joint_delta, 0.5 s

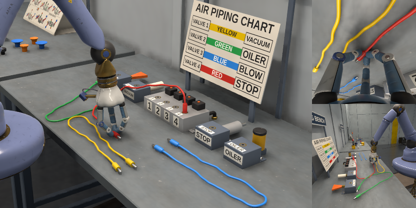R joints -36 28 -23 125 5 25 -20, 442 72 15, 10 -12 -99, 86 51 3, 7, tips 0 -13 146, 8 9 144, -2 9 143. Torso joints 530. Base. Camera 317 -1325 714, 16 90 -40, 98 -17 1

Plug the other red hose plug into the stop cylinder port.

R485467484497483534510522t500530480i471479473m524478474 B500500500
